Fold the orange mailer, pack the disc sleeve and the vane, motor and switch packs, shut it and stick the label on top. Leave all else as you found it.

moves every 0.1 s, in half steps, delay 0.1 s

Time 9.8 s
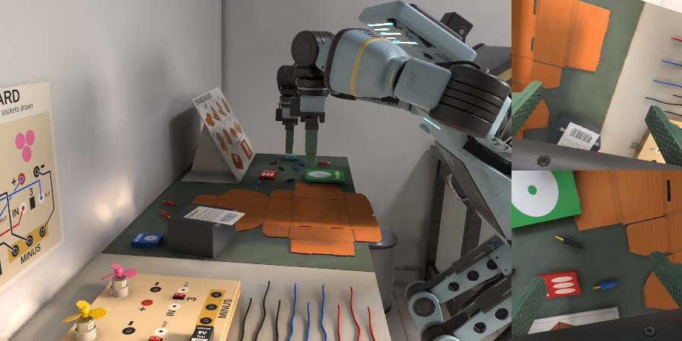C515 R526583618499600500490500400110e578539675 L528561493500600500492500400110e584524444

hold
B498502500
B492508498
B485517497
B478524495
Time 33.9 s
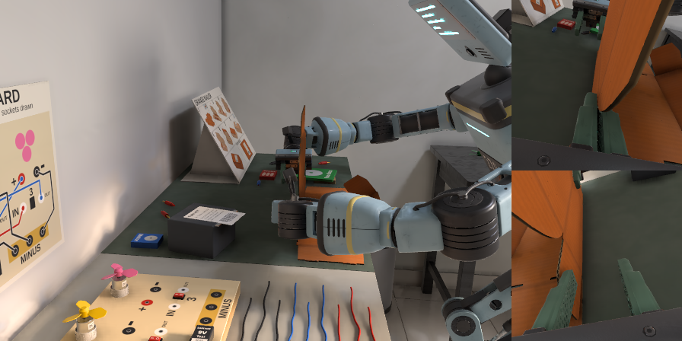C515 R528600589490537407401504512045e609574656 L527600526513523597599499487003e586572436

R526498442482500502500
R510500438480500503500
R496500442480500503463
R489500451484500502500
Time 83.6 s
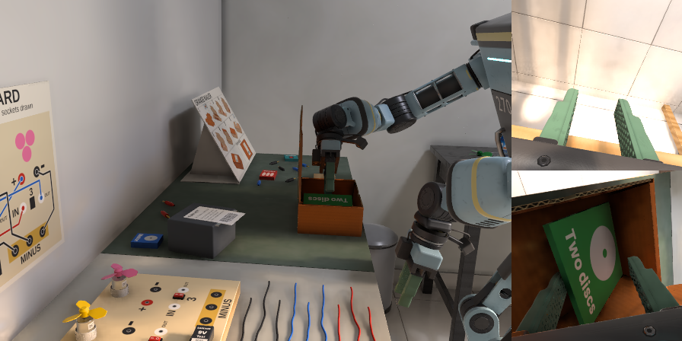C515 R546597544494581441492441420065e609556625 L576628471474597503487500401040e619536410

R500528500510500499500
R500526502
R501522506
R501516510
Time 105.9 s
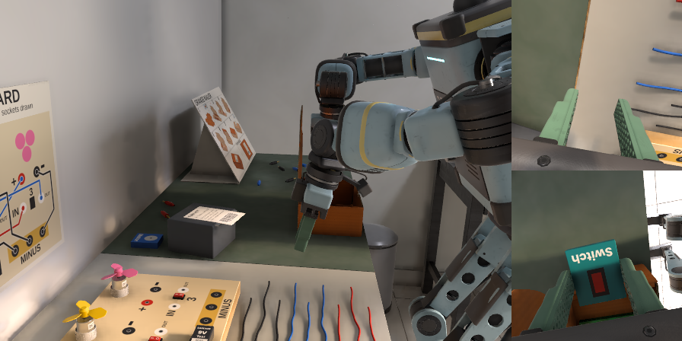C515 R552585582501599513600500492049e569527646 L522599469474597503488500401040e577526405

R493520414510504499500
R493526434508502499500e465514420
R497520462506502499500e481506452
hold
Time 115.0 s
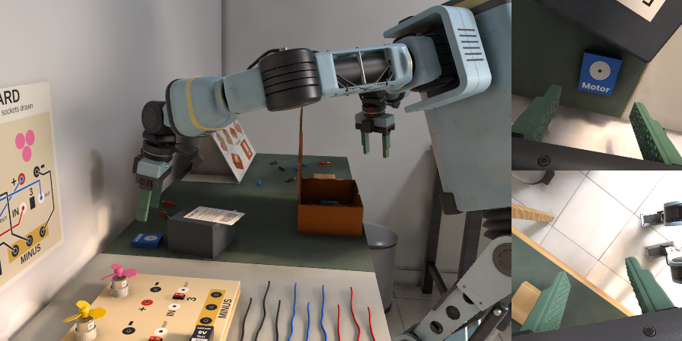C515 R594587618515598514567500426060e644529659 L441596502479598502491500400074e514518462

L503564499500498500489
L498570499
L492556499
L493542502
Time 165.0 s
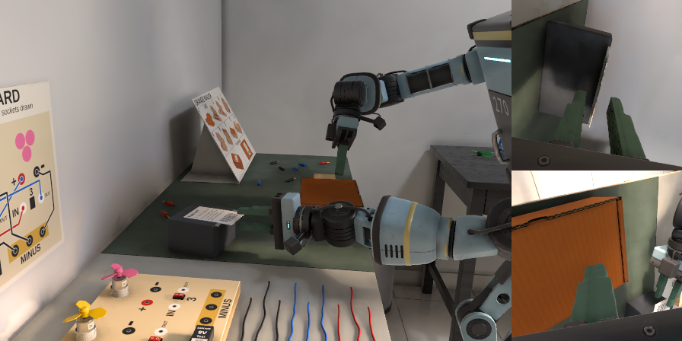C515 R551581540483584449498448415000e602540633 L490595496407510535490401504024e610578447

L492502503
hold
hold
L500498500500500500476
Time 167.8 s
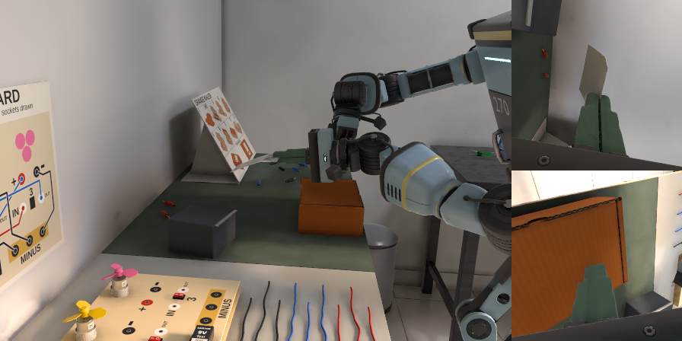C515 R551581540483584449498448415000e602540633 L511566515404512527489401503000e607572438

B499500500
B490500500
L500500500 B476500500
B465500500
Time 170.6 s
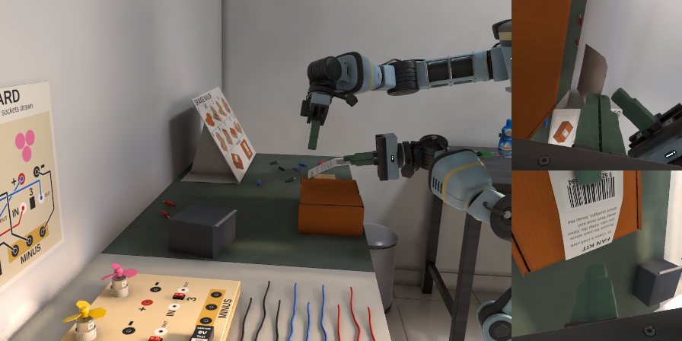C515 R536569559483587454497453412000e611529625 L557577551402514510486401502000e633586475

hold
R497500499
hold
hold
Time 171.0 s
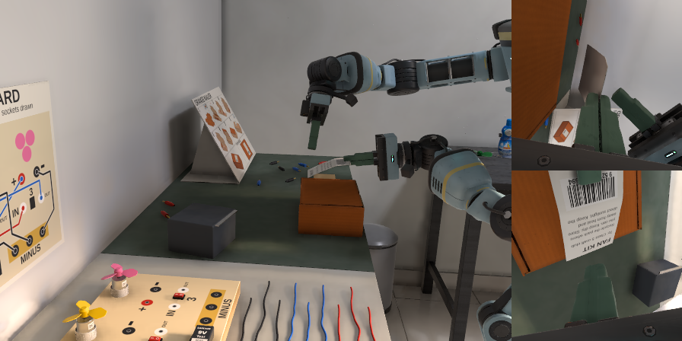C515 R536569559483587454497453412000e611529625 L557577551402514510486401502000e633586474

hold
R505518490 L500526500
R508538480 L500552500
R504554475 L504558499
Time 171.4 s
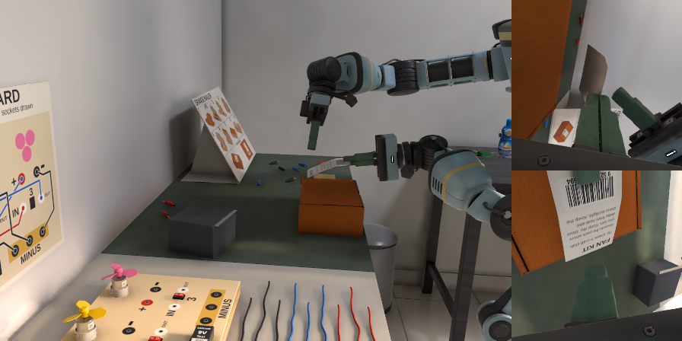C515 R537571558483587454497453412000e611531624 L557581551402514510486401502000e634587474

R499554477e497518480 L506550498
R497558480e497518478 L508542499
R498556482e499522479 L508536499
R500552487e501524483 L506522498
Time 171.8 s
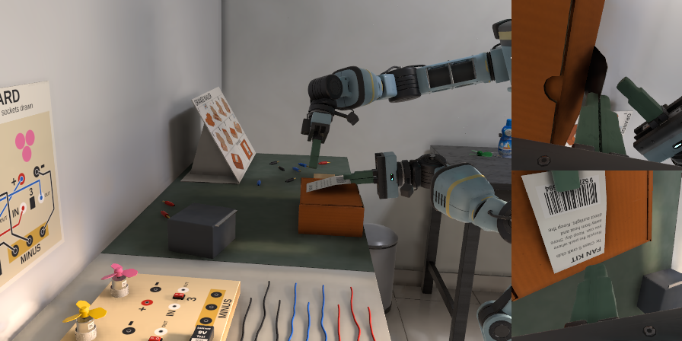C515 R536583553483587454497453412000e611536619 L558591551402514511486401502000e637588473

R499540492e500520487
R499532498
R500526500
R498514501
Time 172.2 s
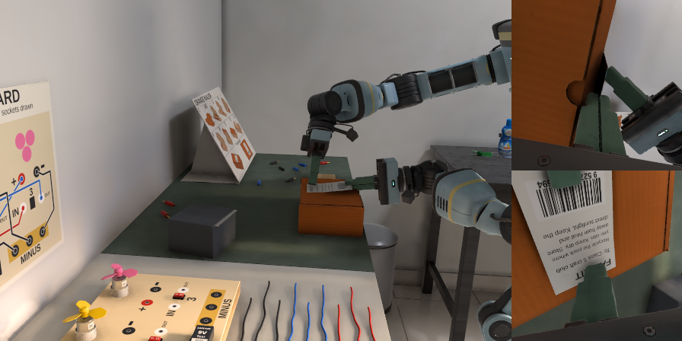C515 R536592552483587454497453412000e611539617 L559593551402514511486401502000e637589473

R500512500
R500512500502500499500
hold
hold
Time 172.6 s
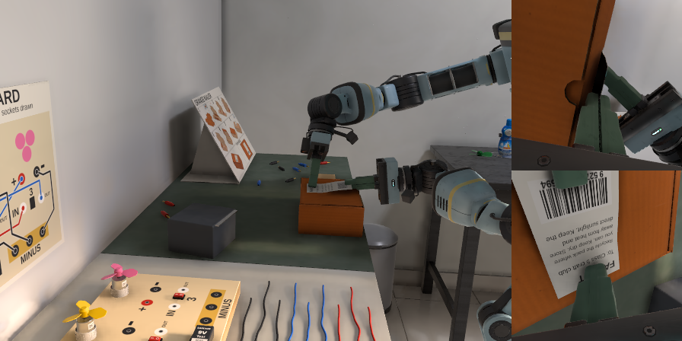C515 R536592552483587454497453412000e611540617 L559593551402514511486401502000e637589473

R500510500 L501492502500500500514
R500508500 L501484502
L503486501
L508494499
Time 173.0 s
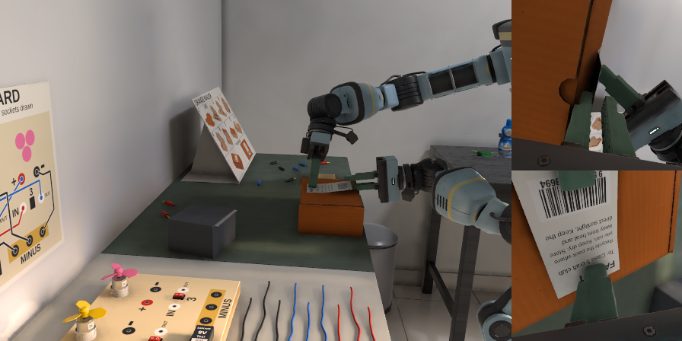C515 R536592552483587455497453412000e611539617 L559590551402514511486401502014e637589473

L524496496
L542494492
L561492492
R500506500 L573488492e533512485
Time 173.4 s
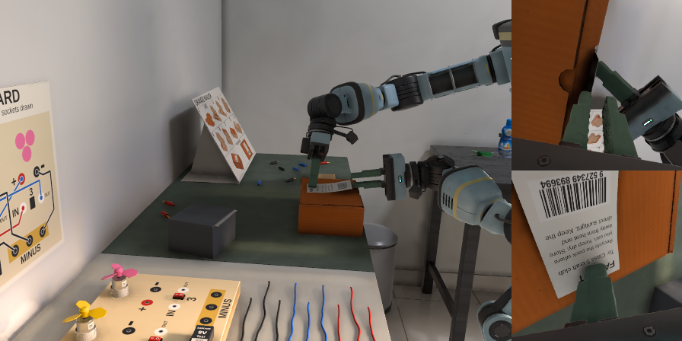C515 R536592552483587455497453412000e611539617 L564590550402514511486401502014e640590472

R500496500 L583484491e537512484
R506486500 L582480486500500500540e539512485
R537484496 L553480470500500500540
R563492494 L522482453500500500540
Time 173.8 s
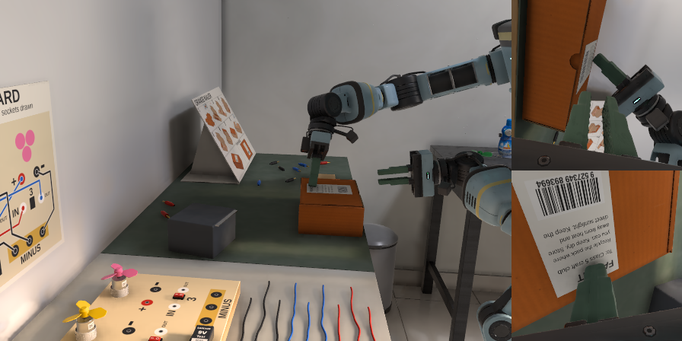C515 R537591551483588455497454411000e611539618 L581586548402514511486401502016e648593468

R547512495 L507486445500500500529
R518524496 L506486443
R501518497 L506488443
L506488443501498502500e503490446
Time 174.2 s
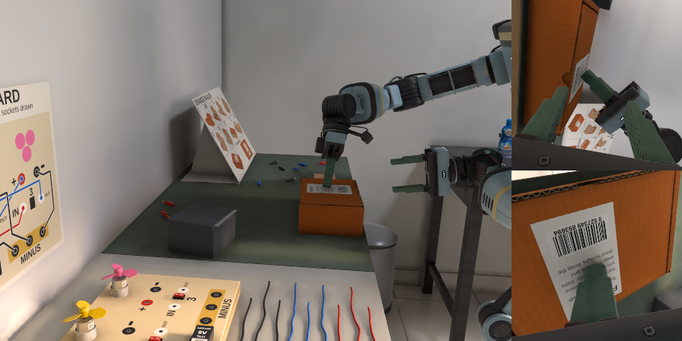C515 R546592551483588455497454411000e615541625 L585582537402515511485401502060e651593458

R500496500 L504488444
R506486498 L504488444
R534484495 L507486445
R563492492e520498540 L508486449
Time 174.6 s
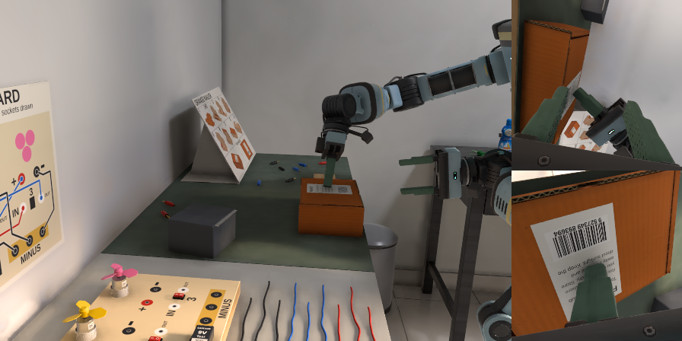C515 R547591550483588455497454411000e615541627 L587579523402514511486401501060e653589443

R549512496 L504492469
R516522499 L501498489
R500520500
R498506501
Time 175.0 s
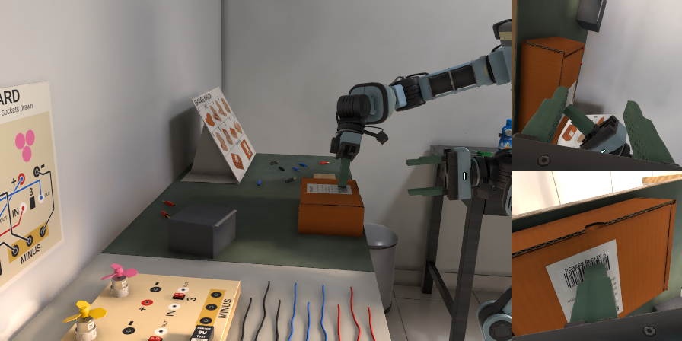C515 R555592549483587455497454411000e618542630 L588578518402514511486401501060e654588439

R498490501
R499470504500500500520
R501442521
R505424540500500500540
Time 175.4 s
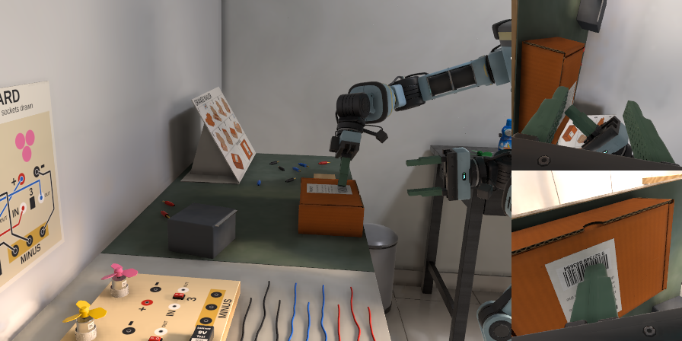C515 R555588550483587455497454411006e618539633 L588578518402514510486401501060e654588439

R513418559
R521422571500500500532e527458561
R527430582e537460566
R529442581e541470560
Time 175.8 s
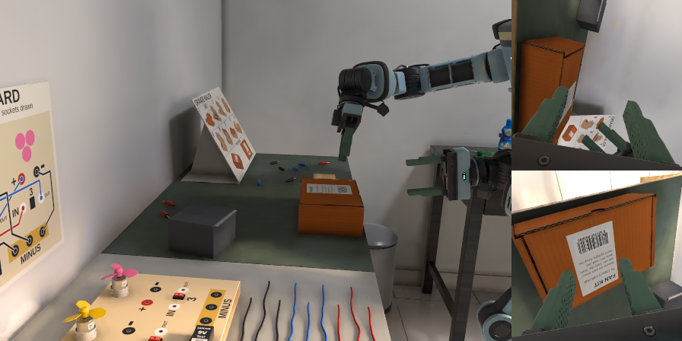C515 R559571564482587455497454411059e623531645 L588578518402514510486401501060e654588439

R521468550e527484535
R508490516
hold
hold
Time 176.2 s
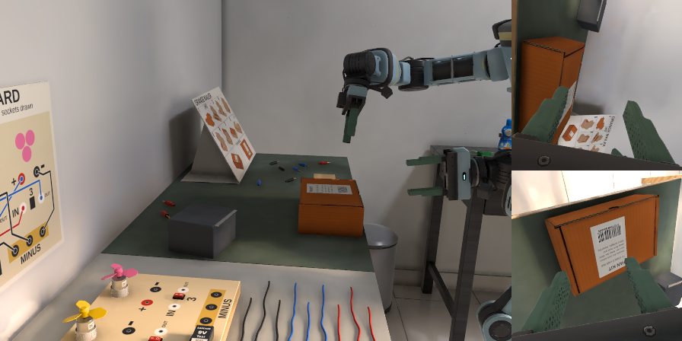C515 R562565573482587455497453412059e627529650 L588578518402514510486401501060e654588439

hold
hold
hold
hold
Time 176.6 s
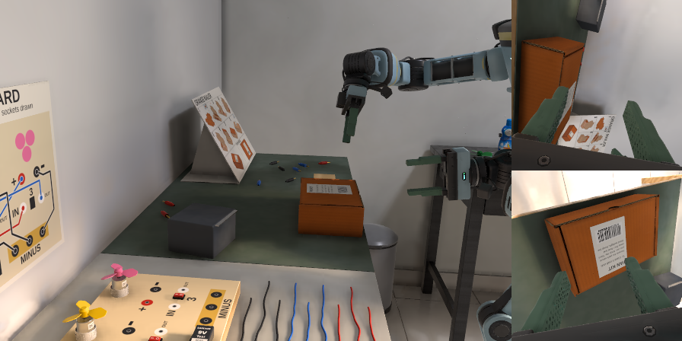C515 R562565573482587455497454411059e627529650 L588578518402514510486401501060e654588439

hold
hold
hold
hold
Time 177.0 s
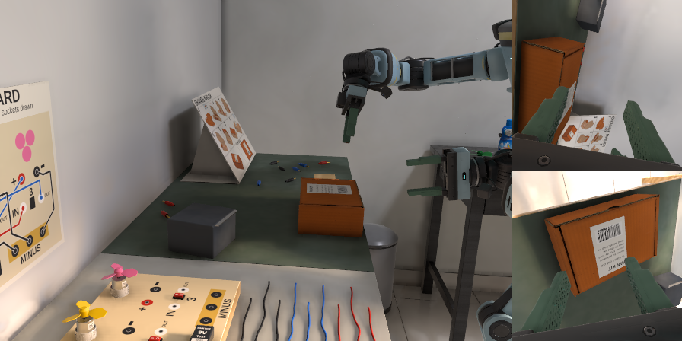C515 R562565573482587455497454411059e627529650 L588578518402514510486401501060e654588439

hold
hold
hold
hold
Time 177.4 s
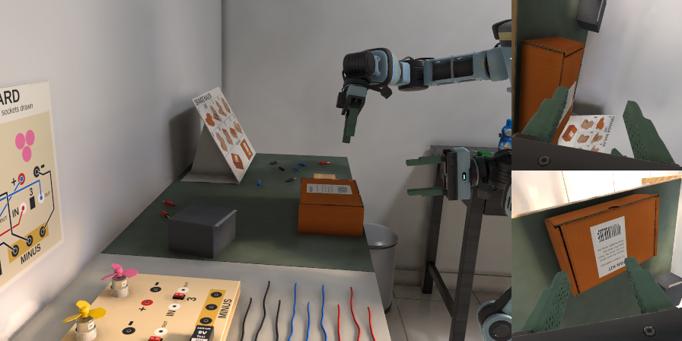C515 R562565573482587455497454411059e627529650 L588578518402514510486401501060e654588439

done
